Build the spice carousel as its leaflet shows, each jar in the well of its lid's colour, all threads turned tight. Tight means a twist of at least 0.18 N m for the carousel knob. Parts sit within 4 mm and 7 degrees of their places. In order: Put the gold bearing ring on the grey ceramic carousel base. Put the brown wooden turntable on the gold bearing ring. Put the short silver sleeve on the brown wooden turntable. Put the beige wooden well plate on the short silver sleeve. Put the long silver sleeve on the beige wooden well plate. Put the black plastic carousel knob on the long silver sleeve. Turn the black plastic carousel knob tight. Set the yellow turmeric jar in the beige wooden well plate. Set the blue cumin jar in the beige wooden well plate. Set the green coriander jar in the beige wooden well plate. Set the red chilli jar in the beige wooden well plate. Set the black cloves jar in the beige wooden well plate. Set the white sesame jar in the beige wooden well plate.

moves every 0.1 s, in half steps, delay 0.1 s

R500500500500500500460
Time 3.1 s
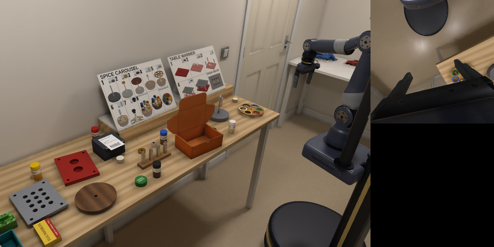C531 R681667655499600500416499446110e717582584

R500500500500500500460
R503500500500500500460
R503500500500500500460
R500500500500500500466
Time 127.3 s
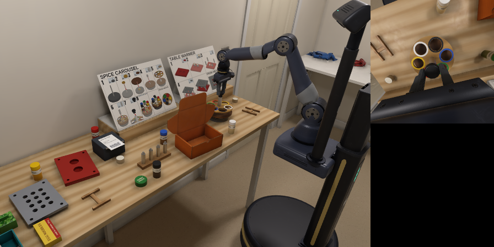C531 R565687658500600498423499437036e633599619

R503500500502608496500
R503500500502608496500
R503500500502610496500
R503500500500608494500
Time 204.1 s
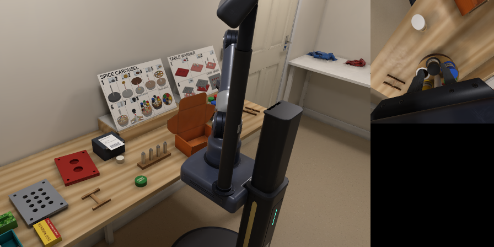C531 R569692643500600500404500471043e561586573

R525526419501468502500
R527532421500466500500
R525534422500466500500
R522530431500470500500
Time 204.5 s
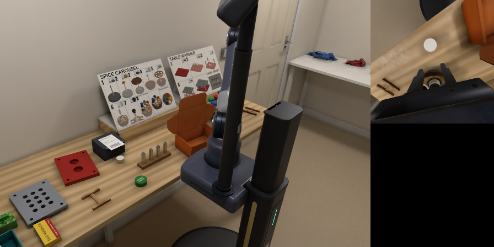C531 R575697625500600500415500447043e564581565

R518524445500478500500
R511514467500486500500
R504506486
hold
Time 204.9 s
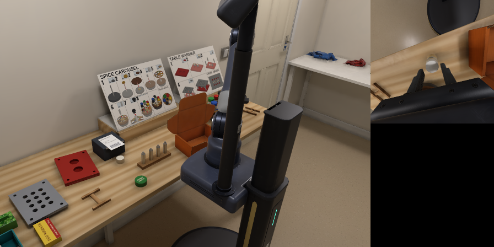C531 R579703613499600501426500433043e566579562

hold
hold
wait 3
R500516503499500498511
R501532507
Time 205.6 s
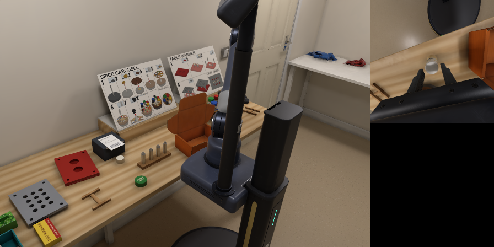C531 R580703613500600500426500433043e566579562

R500536506
R500532500
R500520497
hold
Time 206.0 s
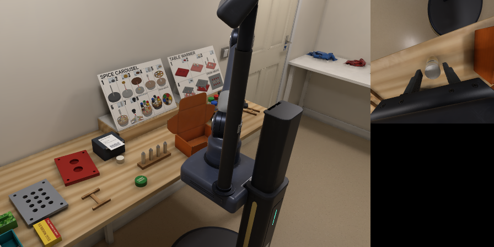C531 R580710614500600500426500433054e567583567

hold
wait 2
R500498500500500500470
hold
hold
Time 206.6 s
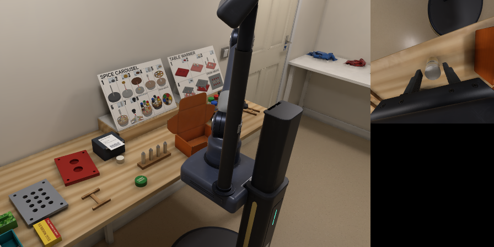C531 R580711614500600500426500433050e567583568

R499500498
hold
hold
R500486500500498500500
R500460500500494500500
